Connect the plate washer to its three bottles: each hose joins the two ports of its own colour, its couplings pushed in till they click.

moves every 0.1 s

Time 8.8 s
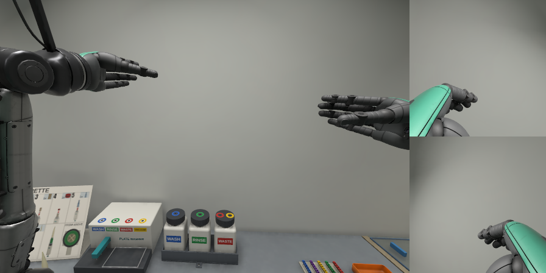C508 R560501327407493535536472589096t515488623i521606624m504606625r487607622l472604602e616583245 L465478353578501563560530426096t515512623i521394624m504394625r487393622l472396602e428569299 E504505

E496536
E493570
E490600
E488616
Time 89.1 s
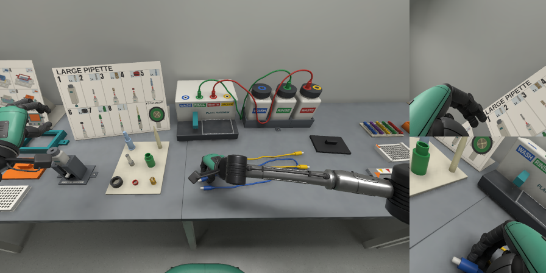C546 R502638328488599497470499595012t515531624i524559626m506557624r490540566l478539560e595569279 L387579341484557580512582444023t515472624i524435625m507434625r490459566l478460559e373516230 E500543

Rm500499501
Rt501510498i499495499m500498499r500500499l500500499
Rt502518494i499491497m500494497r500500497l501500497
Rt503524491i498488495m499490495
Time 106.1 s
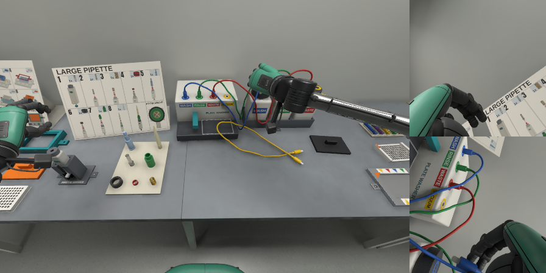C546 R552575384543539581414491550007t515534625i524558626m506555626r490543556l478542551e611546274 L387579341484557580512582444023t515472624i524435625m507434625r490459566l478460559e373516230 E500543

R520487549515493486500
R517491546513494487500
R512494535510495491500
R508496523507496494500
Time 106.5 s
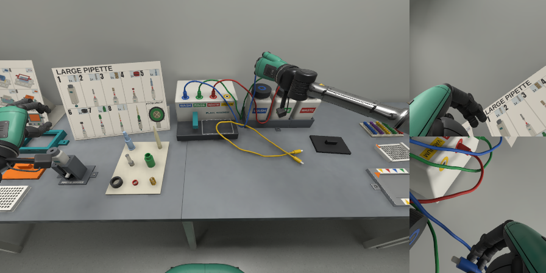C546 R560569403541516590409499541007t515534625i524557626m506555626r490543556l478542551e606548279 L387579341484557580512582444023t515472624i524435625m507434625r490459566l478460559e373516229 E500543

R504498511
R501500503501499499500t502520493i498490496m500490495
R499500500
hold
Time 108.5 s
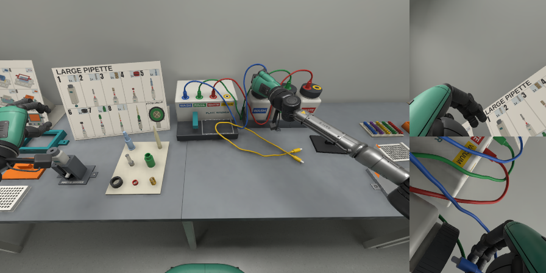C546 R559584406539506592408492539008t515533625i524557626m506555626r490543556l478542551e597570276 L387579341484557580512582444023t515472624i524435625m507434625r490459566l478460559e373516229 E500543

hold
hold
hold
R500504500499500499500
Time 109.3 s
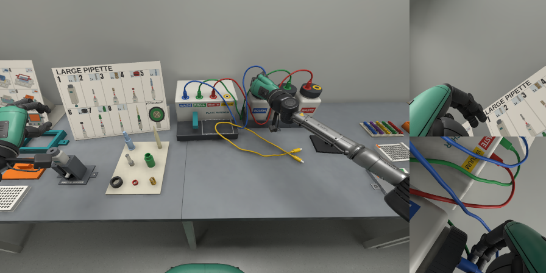C546 R559588406539506592408495539008t515533625i524557626m506555626r490543556l478542551e596571276 L387579341484557580512582444023t515472624i524435625m507434625r490459566l478460559e373516229 E500543

R501510499
R502509499t503523492i498489496m499489495
Rt503525491i498487496m499488494
Rt504527489i498486495m500487493
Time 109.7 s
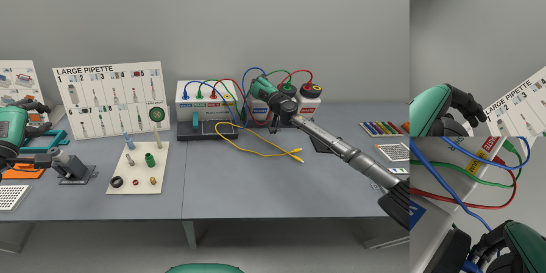C546 R560589406539505592408495539008t514534625i524558626m505555626r490543556l478542551e595573276 L387579341484557580512582444023t515472624i524435625m507434625r490459566l478460559e373516230 E500543

hold
hold
Rt503527489
R503508500t505539480i495480491m496481489r500500501
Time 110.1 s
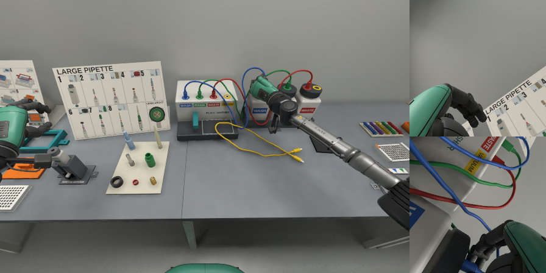C546 R560589406538505592408494539007t515534625i525557626m508555626r490543556l478542551e595573276 L387579341484557580512582444023t515472624i524435625m507434625r490459566l478460559e374516230 E500543

R504511500t509553463i493471484m495473482
R506515500t510555459i491470483m495471480
R508518500t510555459i490470483
R508519501i492468482r500500499
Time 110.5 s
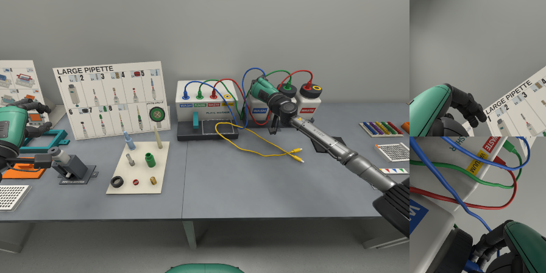C546 R560590407538505592408494538006t514536624i524558626m506556626r490543557l478542551e594576275 L387579341484557580512582444023t515472624i524435625m507434625r490459566l478460559e374516230 E500543

R508521501m497470480
R509520501
hold
Rt512554460m497468478
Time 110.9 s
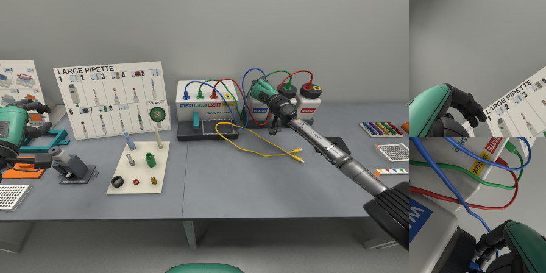C546 R561591407538504592408493538006t513537624i524558626m506556626r490543556l478542551e592579275 L388579341484557581512582444023t515472624i524435625m507434625r490459566l478460559e374516231 E500543

hold
hold
R505513500t511553462i492468482
R502508500t509547470i494473486m498475483r500500501l501499501
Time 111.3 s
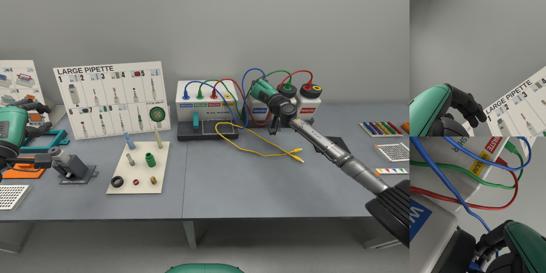C546 R560591407538505592408494538006t513536624i524558626m506556626r490543556l478542551e592578275 L387579341484557580512582444023t515472624i524435625m507434625r490459566l478460559e374516230 E500543

R501503500t504522491i497489495m500491493r500499504l501498503
R499500500t502498499i499504498m500506498r500498508l501497506
Rt501492500i500507499m500509499r500499505l501498506
R499500499t501490501i500506499m500508500l500499504
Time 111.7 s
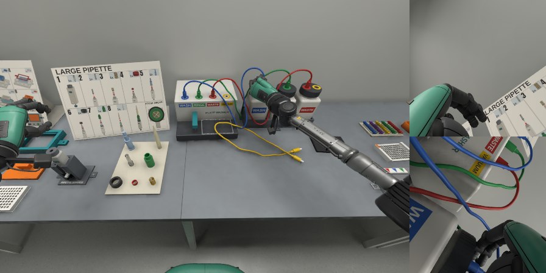C546 R559591406538506592408495539017t515532624i524564625m506564625r490541563l479539557e594574275 L387579341484557580512582444023t515472624i524435625m507434625r490459566l478460559e373516229 E500543

Rt501492501r500500502l500500503
Rt500498500i500501500m500501500
R499499498t500501500r500500502
R496498489m500499500r500500502
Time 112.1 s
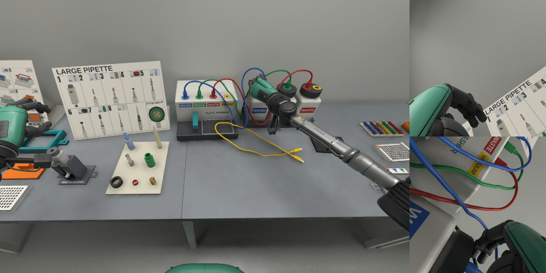C546 R559590405539506592408495539024t515528624i524566625m506566625r490541565l479539560e595573275 L387579341484557580512582444023t515472624i524435625m507434625r490459566l478460559e373516229 E500543

R493497477500501501500
R499492463500502506500r500499501e528491480
R507486454500502511500i500499500
R519482450500503516500
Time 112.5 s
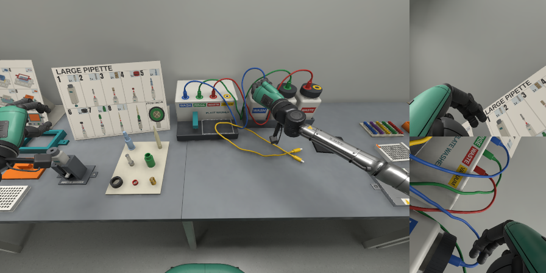C546 R560586389540511591410485541022t515528624i524565625m507565625r490540566l479539560e606570267 L387579341484557580512582444023t515472624i524435625m507434625r490459566l478460559e373516229 E500543

R527480450500505520500
R532483455501506522500
R532487461501506524500
R532492468501506524500e520482467
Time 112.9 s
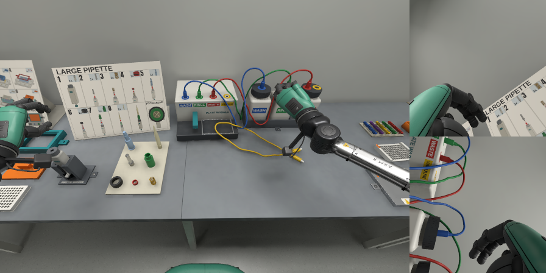C546 R572581371541524588423458548022t515528624i524565625m507565625r490540566l479539560e618565250 L387579341484557580512582444023t515472624i524435625m507434625r490459566l478460559e373516230 E500543

R532494473501506524500
R532496475501506524500
R532497475501506524500
R532497475501506524500
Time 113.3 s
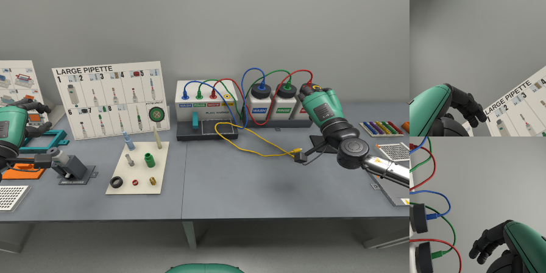C546 R585580360538537585446435553022t515528624i524565625m507565625r490540566l479539560e624555239 L387579341484557580512582444023t515472624i524435625m507434625r490459566l478460559e373516230 E500543

R533497475501506524500
R532497475500506524500
R532496475500506524500
R532497475501506524500
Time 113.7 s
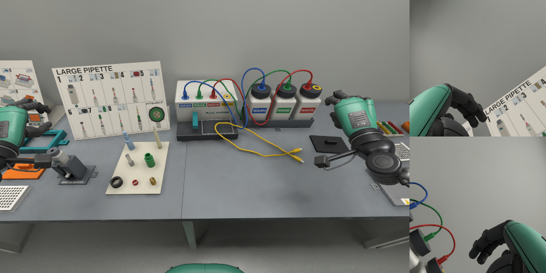C546 R598579349530549582476421556022t515528624i524565625m507565625r490540566l479539560e628534234 L387579341484557580512582444023t515472624i524435625m507434625r490459566l478460559e373516230 E500543

R533497475501506524500
R532497477500506523500
R529497479500506521500
R522498484500504516500
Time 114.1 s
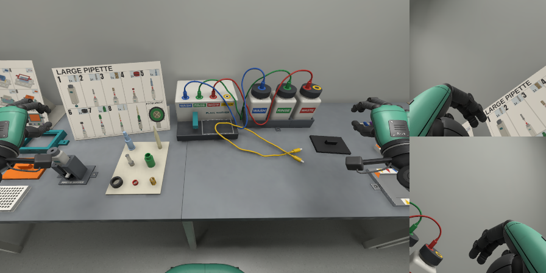C546 R610579340520556580506418556022t515528624i524565625m507565625r490540566l479539560e626515232 L387579341484557580512582444023t515472624i524435625m507434625r490459566l478460559e373516230 E500543

R515499489500503510500
R508500495500502505500
R503500498
hold
hold
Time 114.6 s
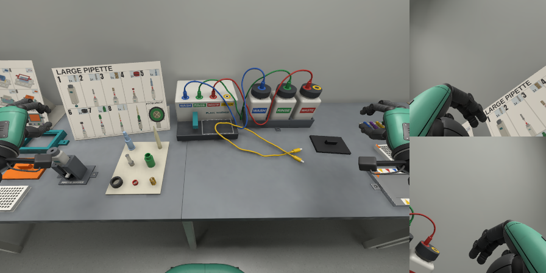C546 R613579338518558580513418556022t515528624i524565625m507565625r490540566l479539560e625511231 L387579341484557580512582444023t515472624i524435625m507434625r490459566l478460559e373516230 E500543

hold
B500497500
B500491500
B500483500
B500475500
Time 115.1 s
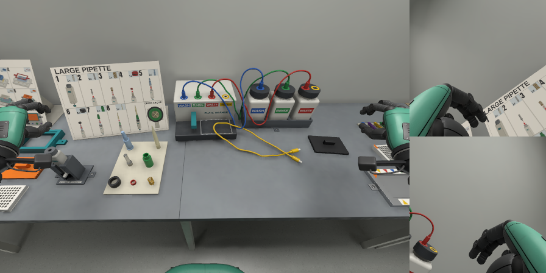C546 R613578338518557580512418556022t515528624i524565625m507565625r490540566l479539560e626511231 L388579341484557580512582444023t515472624i524435625m507434625r490459566l478460559e375516229 E500543

B500468500
B500463499
B501458499
B501453499
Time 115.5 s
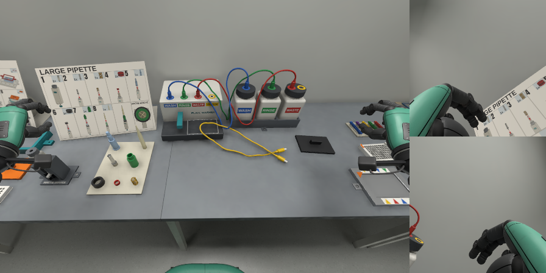C546 R613579338518557580513418556022t515528624i524565625m507565625r490540566l479539560e625511231 L387579341484557580512582444023t515472624i524435625m507434625r490459566l478460559e373516230 E500543

B501448500
B500445500
B500442500
B500440499
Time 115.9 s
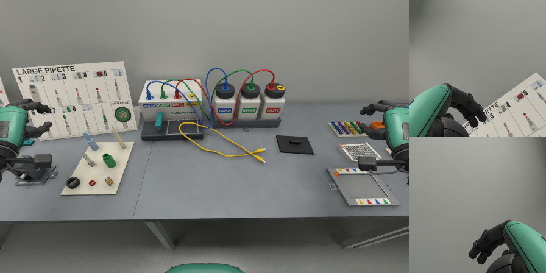C546 R613579338518558580513418556022t515528624i524565625m507565625r490540566l479539560e625511231 L387579341484557580512582444023t515472624i524435625m507434625r490459566l478460559e373516229 E500543

B501439499
B501440499
B500441500
B500443500
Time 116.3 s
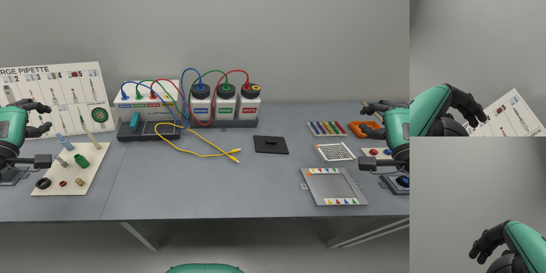C546 R613579337518558580513418556022t515528624i524565625m507565625r490540566l479539560e625511231 L387579341484557580512582444023t515472624i524435625m507434625r490459566l478460559e373516229 E500543

B500445499
B501449499
B500453499
B500458500
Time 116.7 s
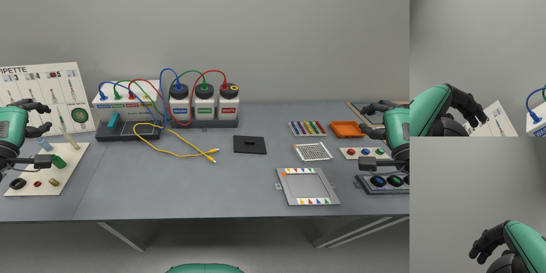C546 R613579338518558580513418556022t515528624i524565625m507565625r490540566l479539560e624511231 L387579341483557580512582444023t515472624i524435625m507434625r490459566l478460559e373516230 E500543

B500464500
B501470500
B500477500
B500484500
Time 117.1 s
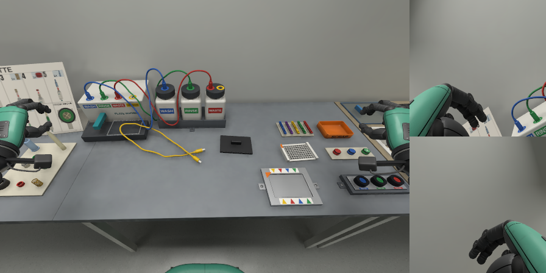C546 R613579338518558580513418556022t515528624i524565625m507565625r490540566l479539560e624511231 L387579341483557580512582444023t515472624i524435625m507434625r490459566l478460559e373516230 E500543

B500491500
hold
hold
hold
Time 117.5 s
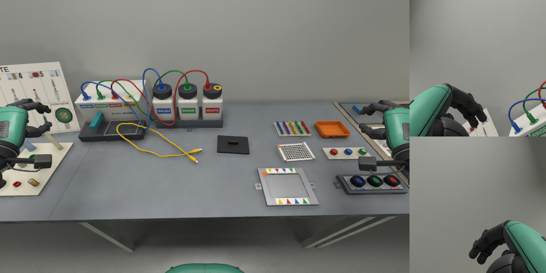C546 R613579338518558580513418556022t515528624i524565625m507565625r490540566l479539560e625511231 L387579341484557580512582444023t515472624i524435625m507434625r490459566l478460559e373516230 E500543

hold
hold
hold
hold
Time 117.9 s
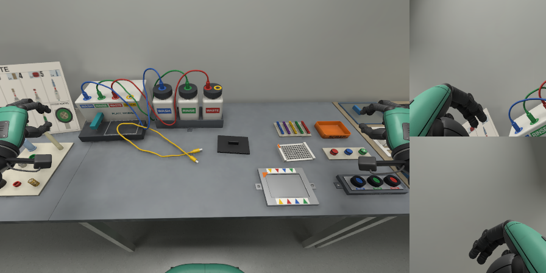C546 R613579338518558580513418556022t515528624i524565625m507565625r490540566l479539560e625511231 L387579341484557580512582444023t515472624i524435625m507434625r490459566l478460559e373516230 E500543

hold
L511504501497503501500
L525508503493506501500
L540512504489509502500
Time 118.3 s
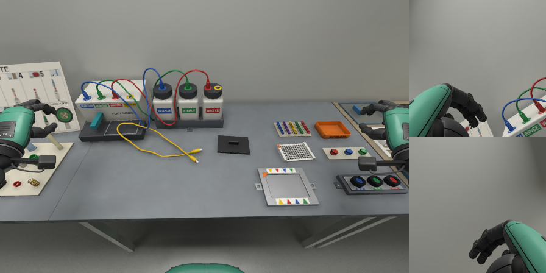C546 R613579338518557580512418556022t515528624i524565625m507565625r490540566l479539560e625511231 L392581341486561578509579440023t515472624i524435625m507434625r490459566l478460559e373517230 E500543

L550515505486512502500
L556518506484514503500
L558519507484515503500
L557518507485514503500
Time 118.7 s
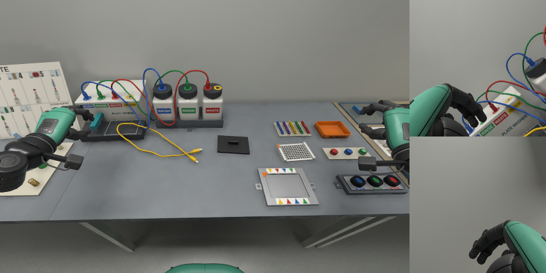C546 R613579338518558580513418556022t515528624i524565625m507565625r490540566l479539560e625511231 L415589343497576565493565424023t515472624i524435625m507434625r490459566l478460559e372525233 E500543

L555518506485513502500
L554517507485513502500
L554517507485514502500e511562521
L557518508485514503500e517554532
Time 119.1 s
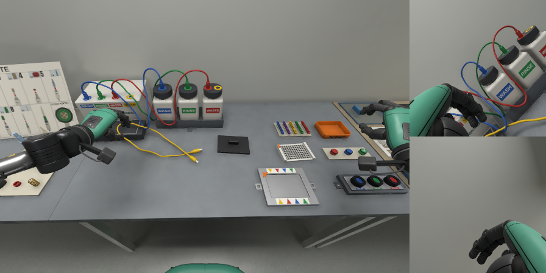C546 R613579338518558580512418556022t515528624i524565625m507565625r490540566l479539560e625511231 L438596345505588547476546415023t515472624i524435625m507434625r490459566l478460559e373549240 E500543

L559520508484515503500e524547541
L561520508483515503500e529540545
L561521507483515503500e535533548
L560522507484515503500e539526548
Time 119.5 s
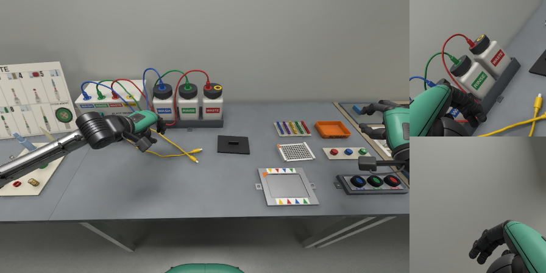C546 R613579338518558580513418556022t515528624i524565625m507565625r490540566l479539560e625511231 L464605347509597523456524414023t515472624i524435625m507434625r490459566l478460559e385566258 E500543

L558527507484515503500e542521545
L548533506486513502500
L537540505488511502500
L522538503491507501500
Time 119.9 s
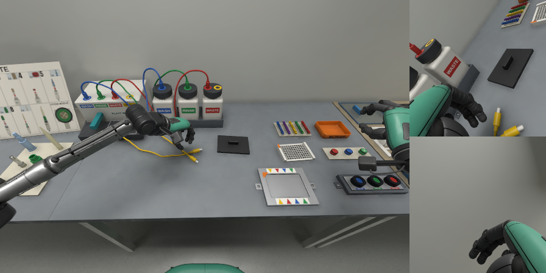C546 R613579338518558580513418556022t515528624i524565625m507565625r490540566l479539560e625511231 L485619349507600500439504421023t515472624i524435625m507434625r490459566l478460559e402574274 E500543

L511529501495504501500
L503517500498502500500
L500507500
hold
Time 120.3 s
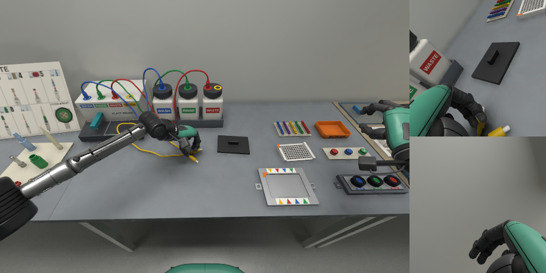C546 R613579338518558580513418556022t515528624i524565625m507565625r490540566l479539560e625511231 L488627349506600495435500424023t515472624i524435625m507434625r490459566l478460559e407576276 E500543

hold
hold
hold
L499500500
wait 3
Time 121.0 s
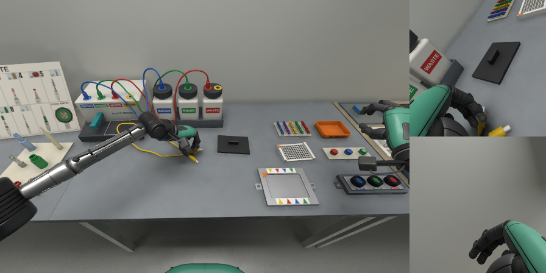C546 R613579338518558580513418556022t515528624i524565625m507565625r490540566l479539560e625511231 L487627349506600495435500424023t515472624i524435625m507434625r490459566l478460559e407576275 E500543

L500510498
L501521496499501500500
L501524496
L500518499
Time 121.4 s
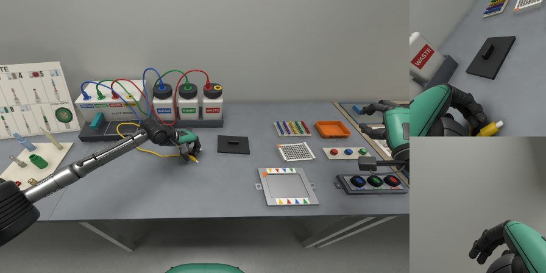C546 R613579338518558580513418556022t515528624i524565625m507565625r490540566l479539560e625511231 L488634348506600494435500424023t515472624i524435625m507434625r490459566l478460559e408578274 E500543

L497512498
L495509496
L494507497
L494505499
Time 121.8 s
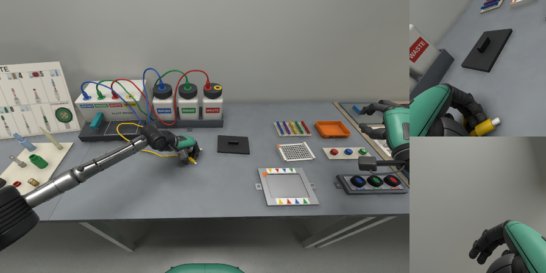C546 R613579338518558580513418556022t515528624i524565625m507565625r490540566l479539560e625511231 L486638347506600494435500424023t515472624i524435625m507434625r490459566l478460559e407579273 E500543

L496503499
L498503499
hold
hold
